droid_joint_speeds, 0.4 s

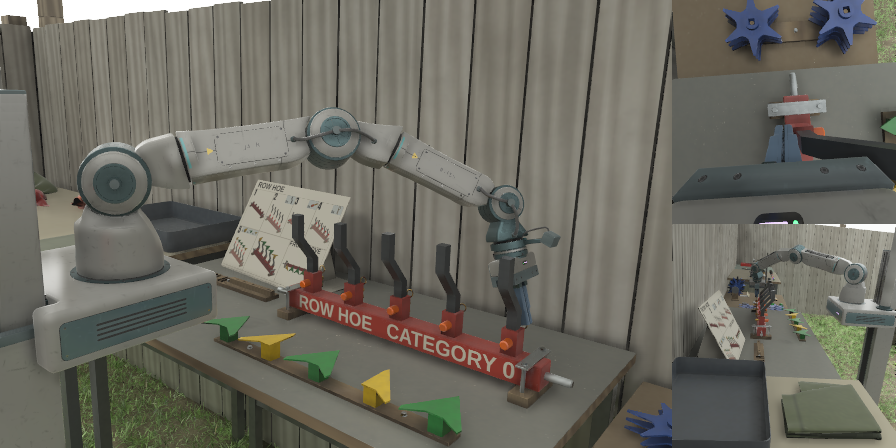R joints 32 75 -22 44 6 53 51, 595 -517 134, -4 -32 -95, -100 0 4, 1. Torso joints 610. Base. Camera -464 -930 552, 75 63 -22, 65 -76 2

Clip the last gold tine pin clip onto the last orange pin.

[-0.01, -0.03, 0.00, 0.03, 0.00, -0.01, 0.00, 1.00, 0.000, 0.000, 0.000, 0.002]
